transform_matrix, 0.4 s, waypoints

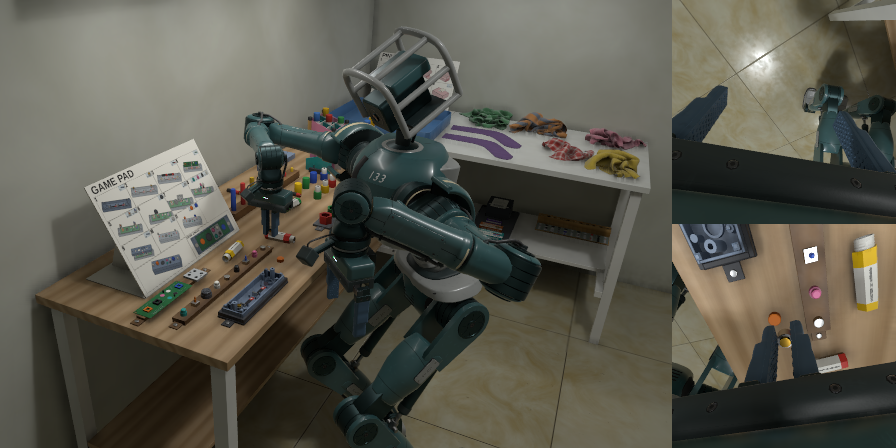R 318 -156 99, -1 -1 -100, 70 -72 0, 15. L 352 432 237, 0 0 -100, 0 -100 0, 110. Base. Camera 718 1233 838, -35 -83 -44, -93 37 5
right matrix: 0.717 0.697 -0.008 0.318 0.697 -0.717 -0.010 -0.156 -0.013 0.001 -1.000 0.099; gripper: 0.015
left matrix: 1.000 0.001 0.000 0.352 0.001 -1.000 0.001 0.432 0.000 -0.001 -1.000 0.237; gripper: 0.110
base: 0.000 0.000 0.000

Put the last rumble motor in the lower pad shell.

right matrix: 0.716 0.698 -0.005 0.358 0.698 -0.716 -0.005 -0.051 -0.007 0.000 -1.000 0.080; gripper: 0.008
left matrix: 1.000 0.001 0.000 0.352 0.001 -1.000 0.000 0.432 0.000 0.000 -1.000 0.237
